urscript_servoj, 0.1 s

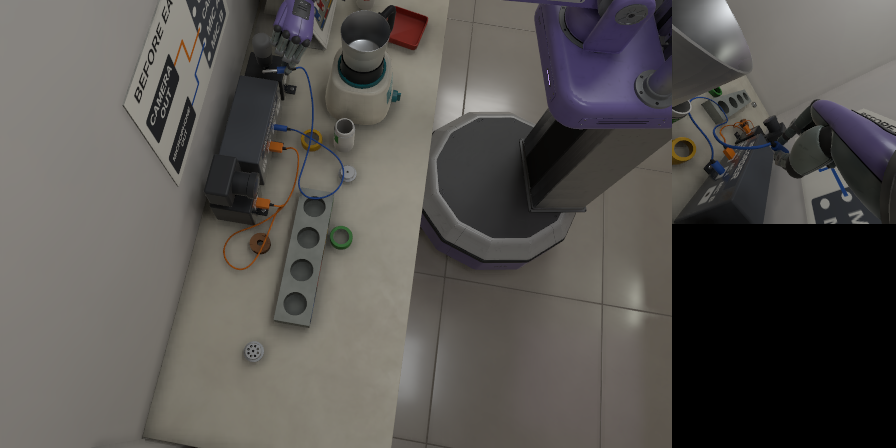R joints 6 90 128 67 -79 -110, 716 118 219, 40 41 -82, -4 90 43, 0, tips 12 37 122, 18 59 122, 7 33 70, -8 29 64, -17 31 56. Torso joints 700. Base. Camera 639 785 1169, -2 -32 -95, -100 1 2
servoj([0.1121, 1.5709, 0.128, 1.1612, -1.3750, -1.9120])
rq_move(255)
set_thumb([0.012, 0.037, 0.122])
set_index([0.018, 0.059, 0.122])
set_middle([0.007, 0.033, 0.070])
set_ring([-0.008, 0.029, 0.064])
set_little([-0.017, 0.031, 0.056])
set_torso([0.700])
set_base([0.000, 0.000, 0.0000])

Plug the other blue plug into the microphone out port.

servoj([0.1675, 1.5150, 0.107, 1.1425, -1.3381, -1.9164])
set_thumb([0.017, 0.052, 0.116])
set_index([0.019, 0.045, 0.117])
set_ring([-0.009, 0.030, 0.063])
set_little([-0.016, 0.031, 0.057])
set_base([0.000, 0.000, -0.0001])
